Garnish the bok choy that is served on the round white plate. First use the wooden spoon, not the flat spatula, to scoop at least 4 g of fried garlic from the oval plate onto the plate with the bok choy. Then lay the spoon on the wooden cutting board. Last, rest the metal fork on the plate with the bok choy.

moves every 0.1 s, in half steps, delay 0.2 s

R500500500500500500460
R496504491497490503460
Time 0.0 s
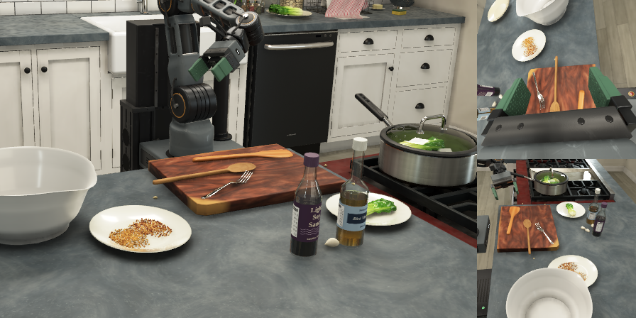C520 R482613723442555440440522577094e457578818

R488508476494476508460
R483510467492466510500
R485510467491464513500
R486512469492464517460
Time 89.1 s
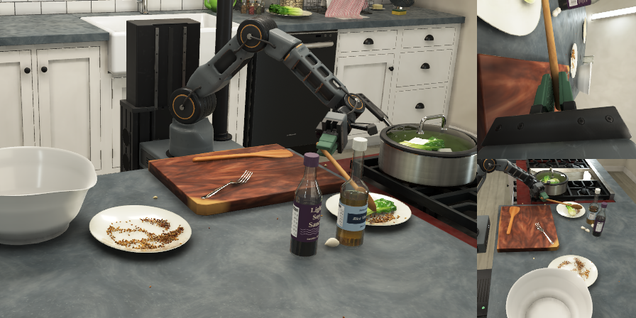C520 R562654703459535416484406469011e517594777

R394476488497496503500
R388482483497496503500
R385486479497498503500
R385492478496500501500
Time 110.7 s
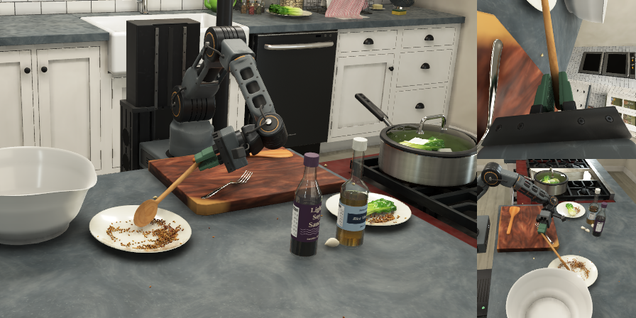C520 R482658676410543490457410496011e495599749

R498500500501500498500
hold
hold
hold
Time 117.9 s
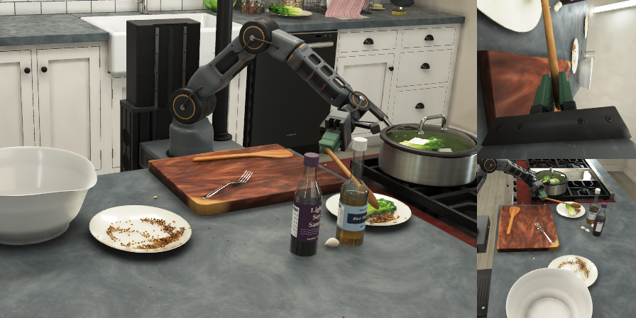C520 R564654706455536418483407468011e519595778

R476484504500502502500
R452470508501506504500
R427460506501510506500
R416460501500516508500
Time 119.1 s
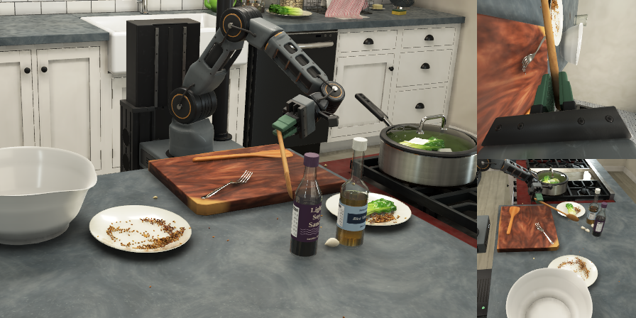C520 R529641699427531439485406470011e506587775

R443506422498534500500
R444508417495534497500
R446514417495532495500
R448518418495528495500
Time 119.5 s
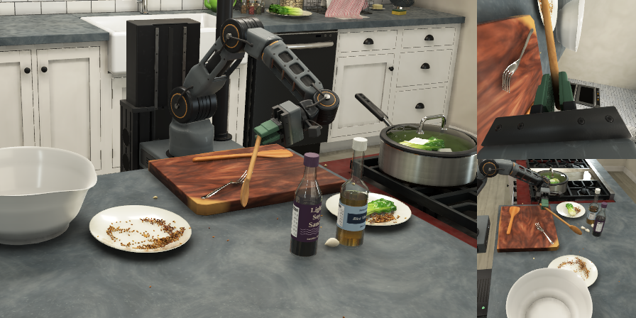C520 R517642685414530459480406473011e507594762

R454524425493524496500
R458530432493520496500
R465538445493516496500
R473542457495510497500
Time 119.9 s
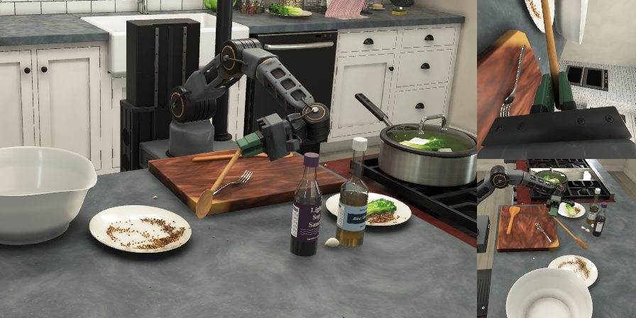C520 R506645668408533478471406482011e507607747

R485542473498506500500
R494536485500502502500
R499522494
R500508498
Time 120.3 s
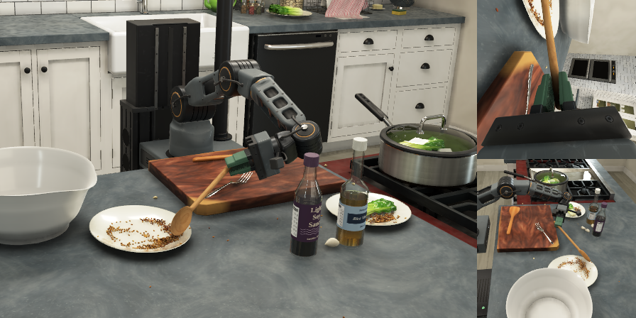C520 R500653659407534485468406487011e506619738

R500502500502500500500
hold
hold
hold
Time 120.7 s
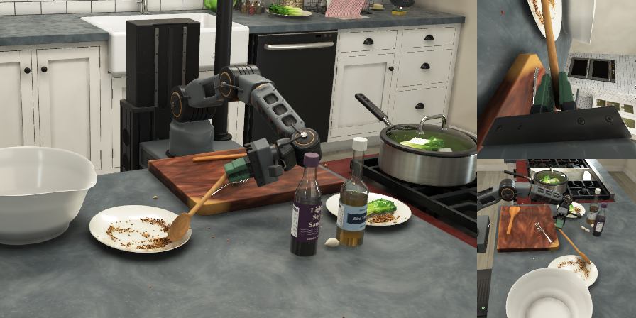C520 R500656658407533486469406487011e506621737

R483504513
R466510527501498498500
R455510536
R455506536
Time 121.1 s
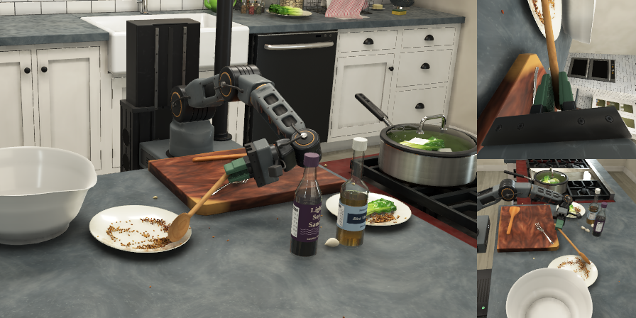C520 R499657659407533486469406487011e506619738

R457504536
R457498534500498500500
R456478532500488500500
R456460530498476500500
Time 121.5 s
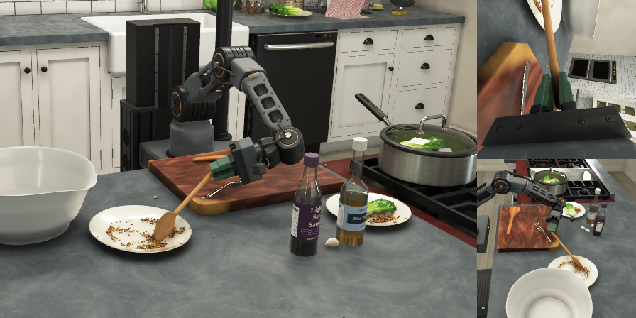C520 R490658666407534485468406486011e501608743

R454462532498468500500
R453478533498464500500
R454492528498462500500
R453498526496462501500
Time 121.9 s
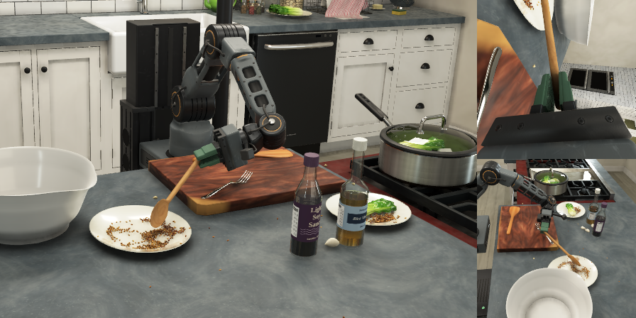C520 R480653673410533470471406483011e494594753

R456502523498464500500
R457506519498464500500
R458508515498462499500
R457510511498462499500
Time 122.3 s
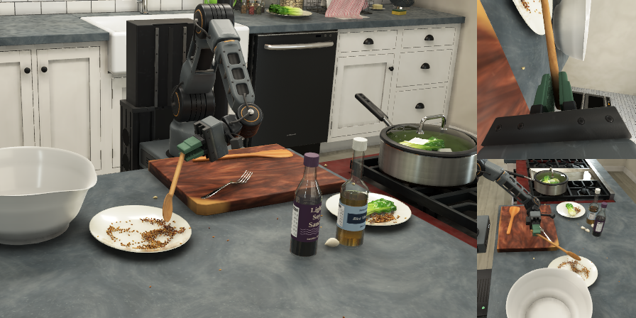C520 R471652678422532447477405477011e485584766

R457520503498466499500
R456530497498470499500
R455532493500480500500
R452526491500492500500
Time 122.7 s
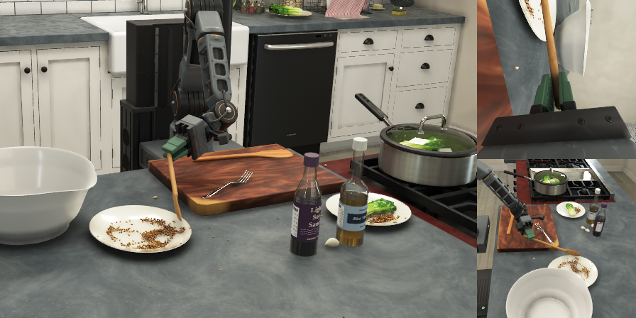C520 R462654680439531427483405474011e478579774

R452520489
R454510489500502500500
R473480499501512498500
R490456511500524494500
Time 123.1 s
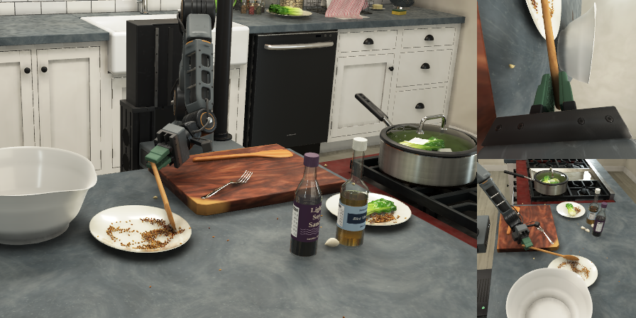C520 R452660678446531422486405473011e474580771

R492460517499532490500
R477482516501534489500
R464498511501534489500
R461510510499534490500
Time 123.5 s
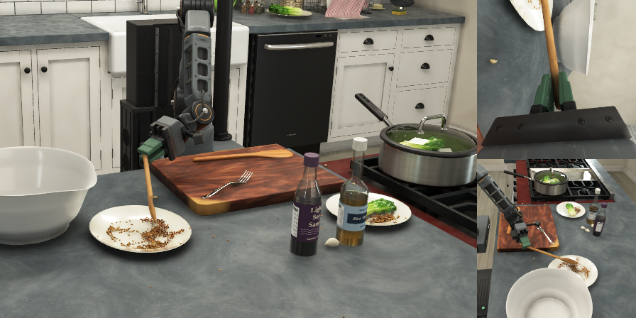C520 R448654680436534431478406475011e474579775

R473532507500530492500
R488552503500524494500
R498540500
R500516502
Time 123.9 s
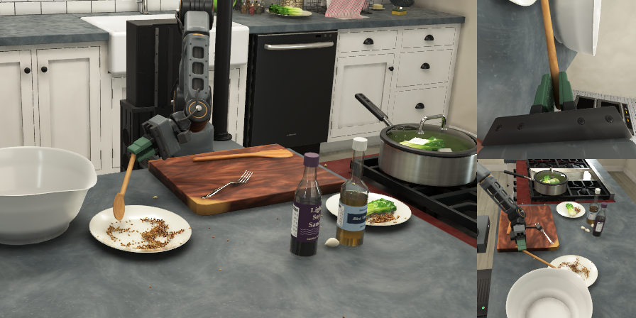C520 R441657682425539447466408481011e474581770

R500502502500500500500
hold
hold
hold
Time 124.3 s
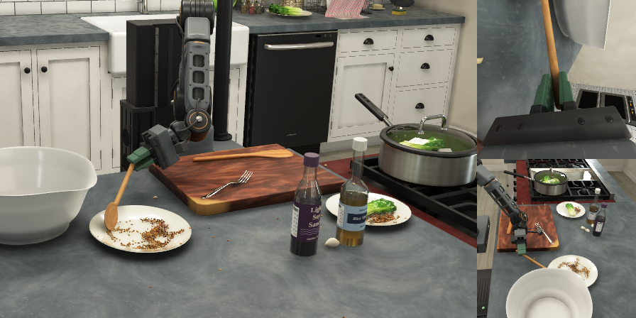C520 R440662682422540451463408483011e474583766

R520500499502502500500
R543500497
R557500496
R556500494
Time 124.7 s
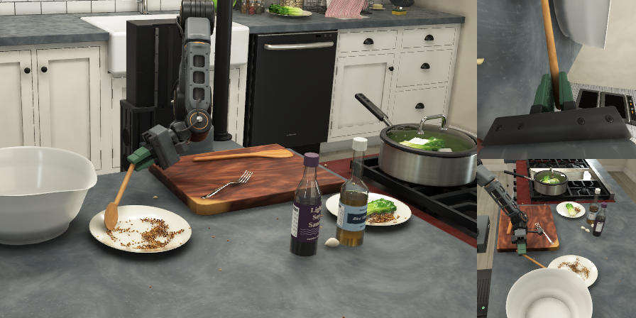C520 R442662682422540452463409483011e475583766

R554500493
R554500493
R554500495
R554500495
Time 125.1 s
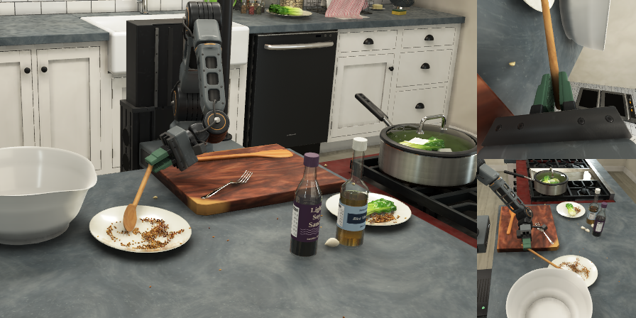C520 R453662681422540452463409483011e479584764

R554500493
R550502494
R534504496499504486500
R514506499497508470500
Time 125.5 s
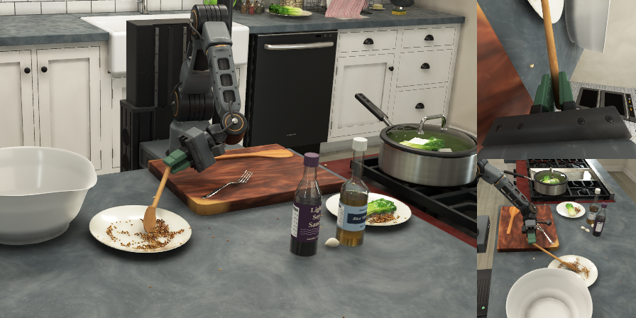C520 R465662680422540452463409483011e484585763

R502508500496508462500
R500508500496508460500
R504510499496508462500
R502508500496508462500
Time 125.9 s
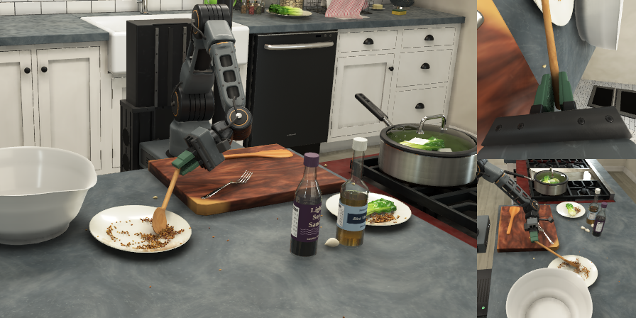C520 R469663679428552455447416487011e484584764

R504510499496508462500
R504510499498508461500
R506510500498508461500
R506508500498508461500
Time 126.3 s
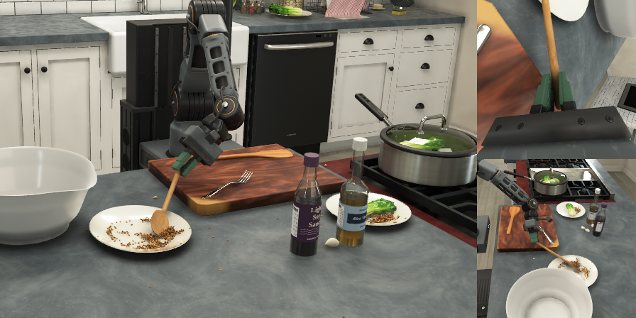C520 R470665679442569456426433494011e480582768

R506508500496510462500
R506508499496510462500
R506506499496508462500
R508504500498508461500
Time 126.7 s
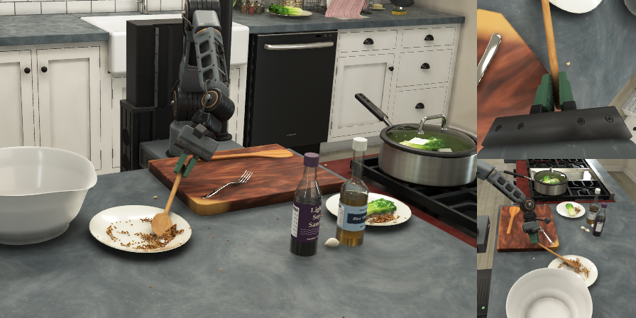C520 R471666679460581457410456501011e477581770

R508502500496508462500
R508500500497508464500
R504498499498506476500
hold
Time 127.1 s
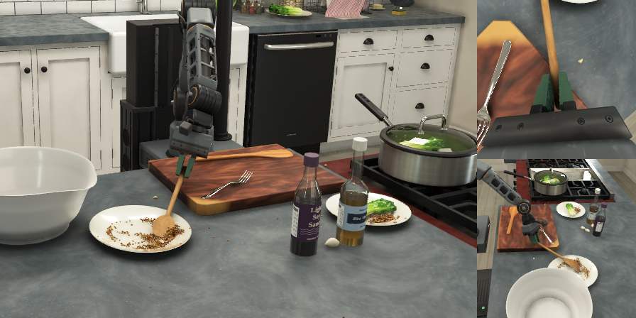C520 R472667679481588456402483508011e474580772

hold
hold
hold
R518494499497510488500
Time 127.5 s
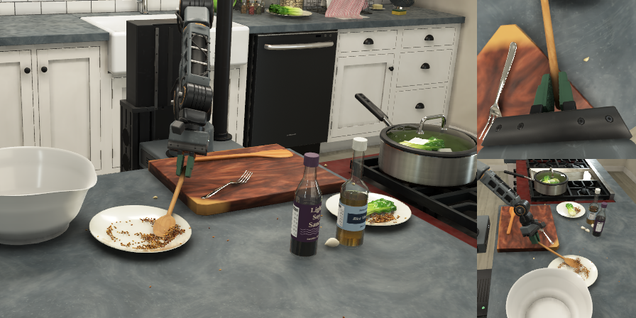C520 R473667679489589456401493510011e473580773

R535484499494520477500
R548476500490526469500
R554472503488524470500
R569468511488522470500
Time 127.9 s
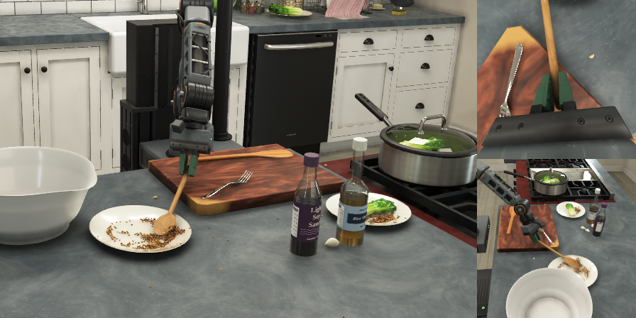C520 R476666679493589455401501517011e474579774

R583464520487520472500
R593464534489512480500
R598466543491504488500
R601472549493494496500
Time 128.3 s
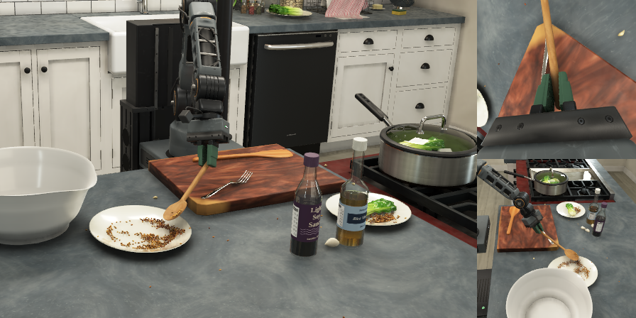C520 R490659681504585448408524532011e475577780

R602478551494488501500
R599486549497482505500
R596492544499478504500
R592500537499474504500
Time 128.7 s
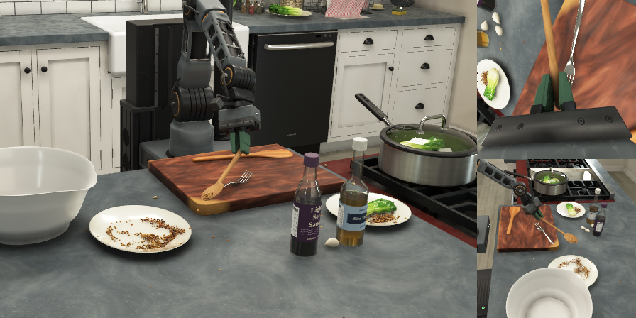C520 R511653691508582443409530529011e476576789

R587504534500470506500
R583506533500468508500
R580506531501468510500
R577508526501466514500
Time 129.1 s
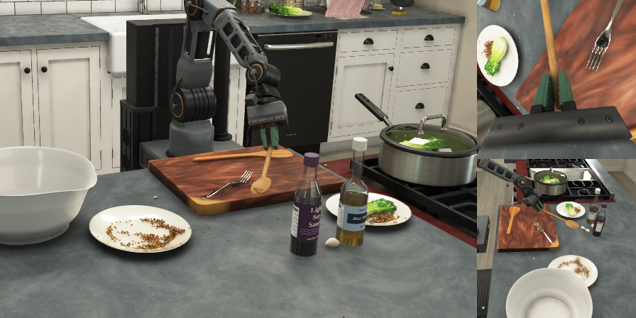C520 R530653699515582444404526513011e479576789

R573508519502466518500
R566506506501466520500
R561504497500468523500
R552504487501470527500
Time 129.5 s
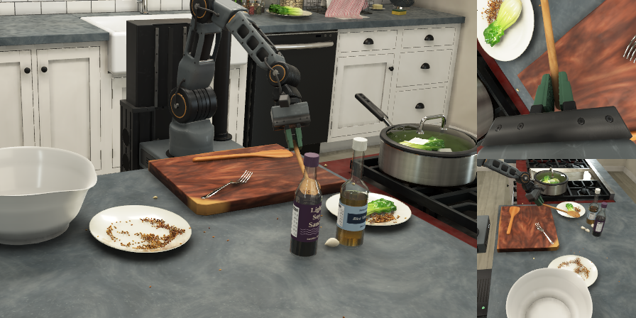C520 R546654705519584449402516490011e484577786

R548504479499474529500
R541504475497476528500
R535502477494478526500
R521500484491484529500
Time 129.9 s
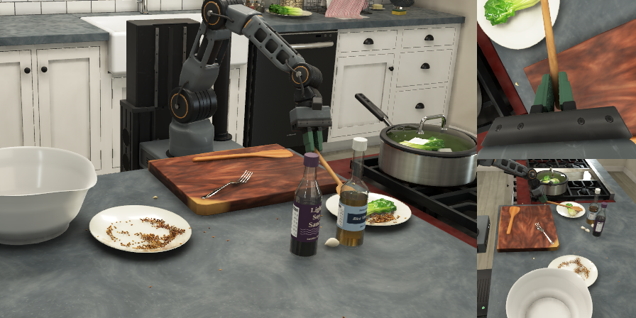C520 R557655703513588454405498469011e493581779

R509500494488488534500
R500500500487490536500
R500498500487492536500
R500498498485492537500
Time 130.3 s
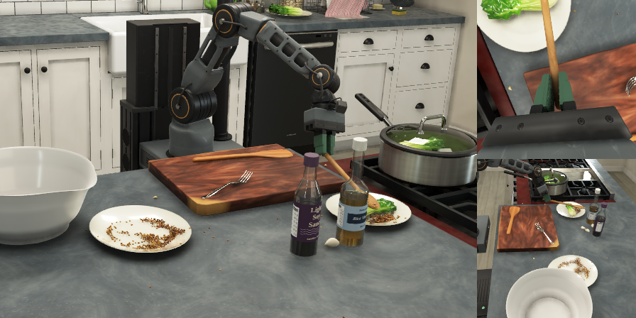C520 R562655699500586450412476458011e501585775

R500498498485492537500
R500498500487490536500
R502498500487490536500
R502498500487490536500
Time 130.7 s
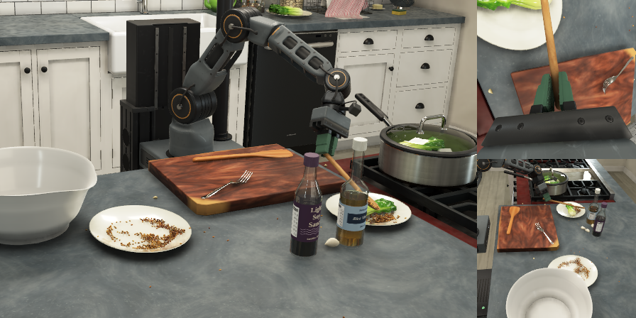C520 R562655699481578441425450457011e507588775

R502498500485492537500
R500498500485492537500
R500498500487490536500
R501498498486490534500
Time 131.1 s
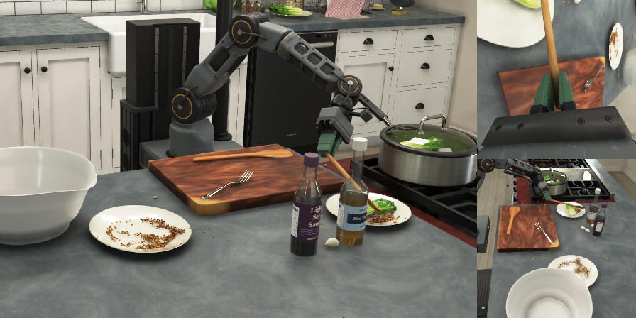C520 R563654699467565432444428459011e513591774

R501498498486490534500
R502498500487490536500
R502496501486490534500
R500498500491494523500
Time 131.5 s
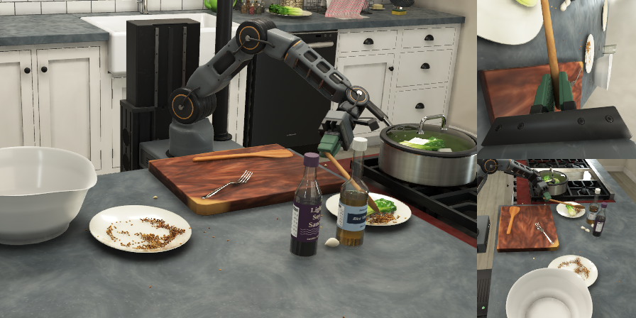C520 R563654699457548424467413464011e518595774

hold
hold
hold
R477484506500502502500
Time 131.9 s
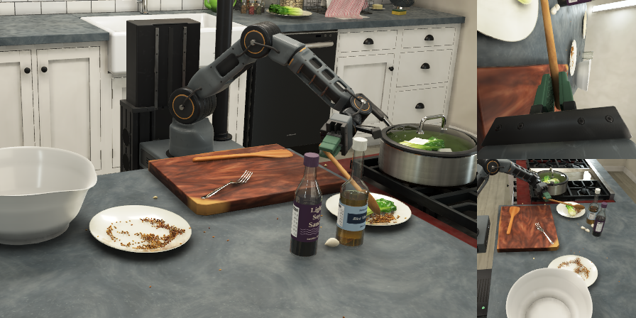C520 R563654699453536419484407468011e520597774

R448468513501506504500
R419456514501510506500
R403456508502516510500
R399462499503520512500
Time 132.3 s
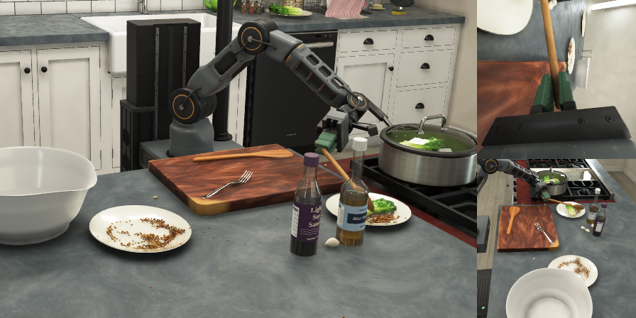C520 R558651700451535420485407468011e517594775

R401468490503524512500
R406476478504526509500
R409484467504530509500
R415490458504532507500
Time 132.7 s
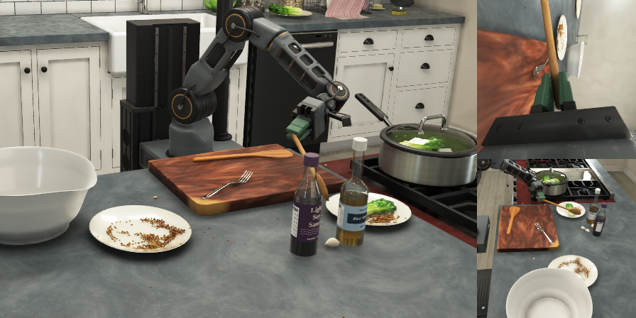C520 R538643700439533428488406468011e506587777

R423494449502532508500
R429496440501532506500
R431500431500534502500
R433506422498534500500
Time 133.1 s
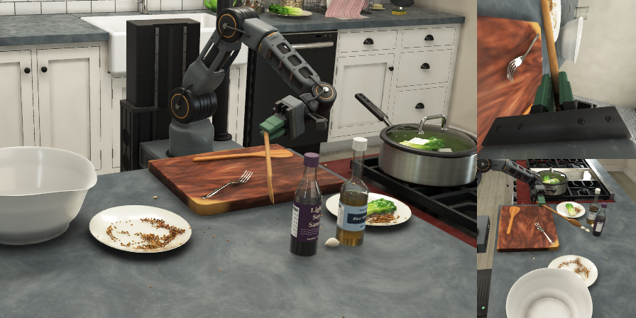C520 R520640692423531444485407468011e503587771

R435510415496532499500
R439516412493530498500
R443522411493528496500
R448528418490524494500
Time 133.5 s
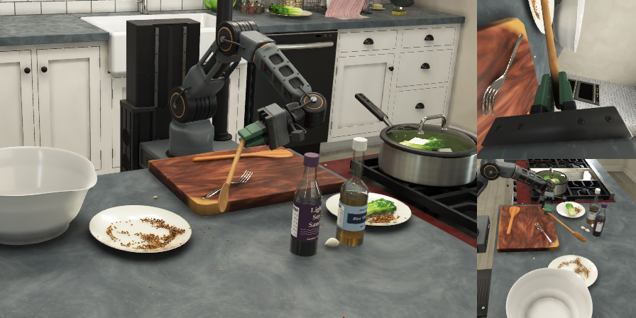C520 R506641676412531464478406472011e504596757

R453534427490520494500
R460540440493514496500
R469546452496510499500
R481544468496506501500
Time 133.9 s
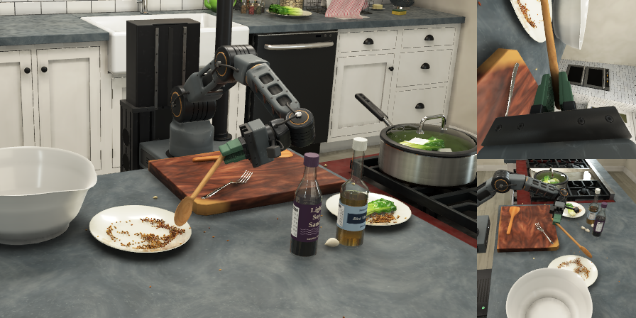C520 R495647660408533480470406482011e503610742

R492540484
R496524493500500500500
hold
hold
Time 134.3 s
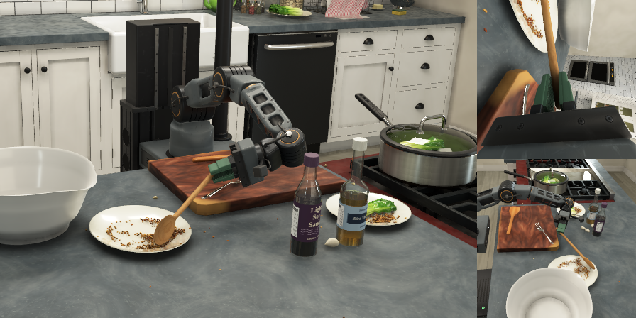C520 R490655652407533484469406486011e502621735

hold
R484506510
R464510521502498500500
R454510530
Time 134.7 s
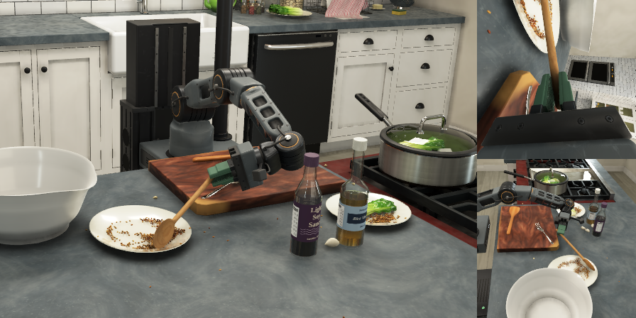C520 R490657652407533484469406486011e502622735

R456506532
R459504533
R454498532
R447478528500490498500
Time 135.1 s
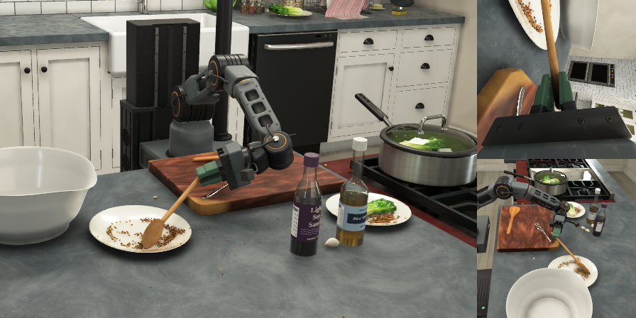C520 R482659657407533483469406485011e498613738

R435462521497478497500
R420464518495468495500
R407480517497466495500
R400492513497464495500
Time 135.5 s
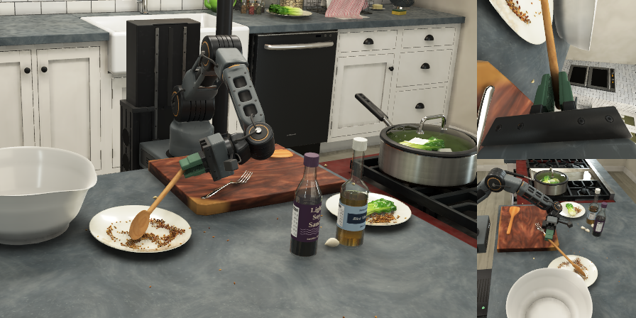C520 R471655663409534476470406484011e491600745

R399500507497464495500
R398504503497466495500
R399506499497468495500
R398510495497468495500
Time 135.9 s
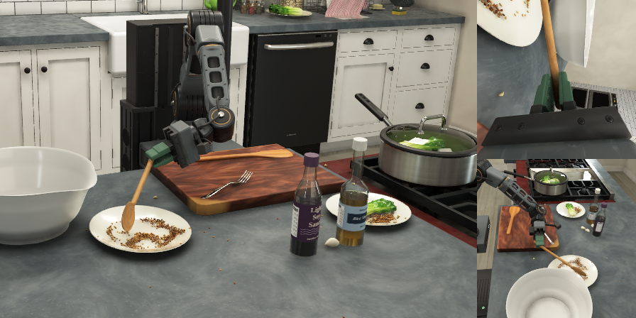C520 R451652665420536452471407479011e479588758

R401516490497468495500
R412530487499470496500
R434542490499474496500
R482538502499484496500
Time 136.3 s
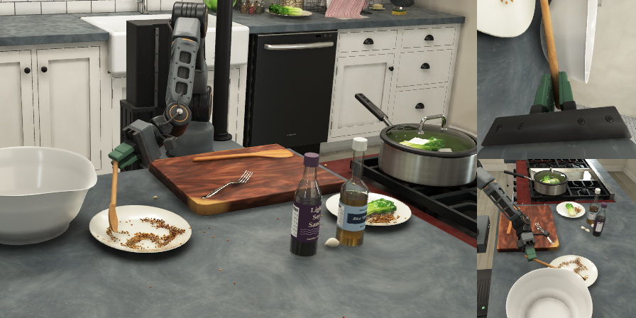C520 R430655664434537434474407474011e468584763

R529522515
R557506523
R560502524500500502500
R558500525
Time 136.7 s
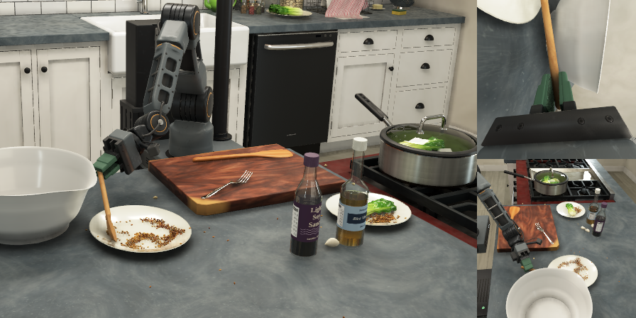C520 R424662665444538427475408471011e464585762

R558500525
R558500525
R556496525500502500500
R551478524500512500500
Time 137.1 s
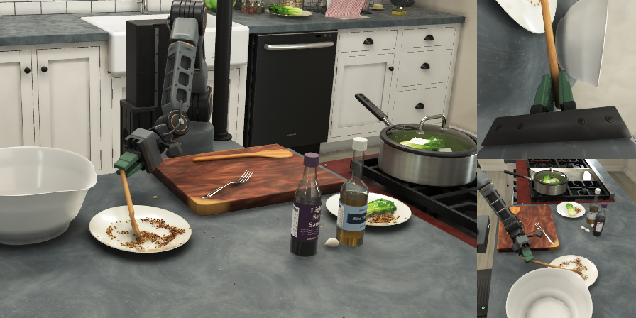C520 R437662670444538427475407471011e469583765

R549460523500524500500
R549460523502532500500
R550472525502536500500
R548482525502536500500
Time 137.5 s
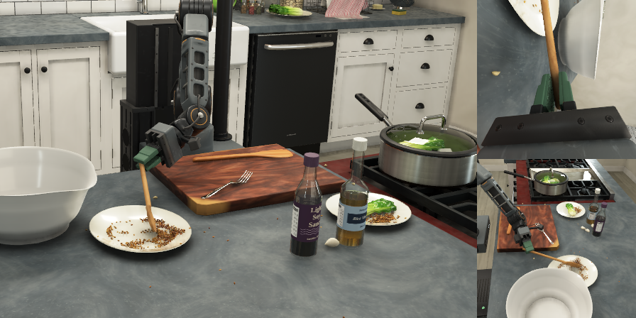C520 R448658675438538432473407473011e474581770

R545488524502536500500
R543492522502536500500
R542496518501538498500
R539498517501538498500
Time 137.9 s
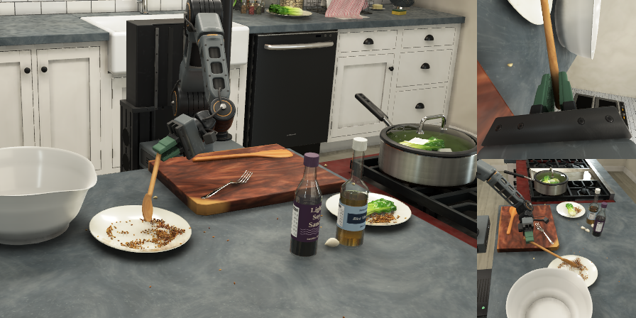C520 R458653681423540450466408479011e480581769

R538500513501536498500
R537504509502536500500
R536512503502536500500
R534530497502532500500
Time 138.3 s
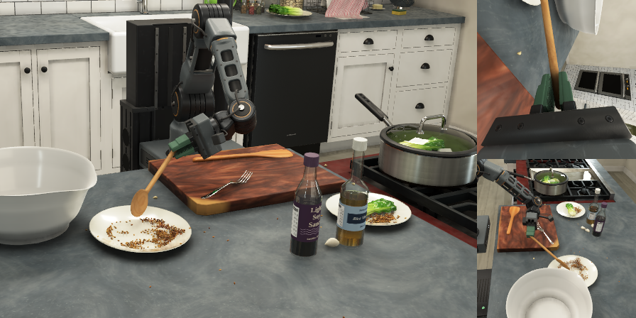C520 R466653684413542473460409488011e485585763

R531542492500526498500
R521534493500516498500
hold
hold
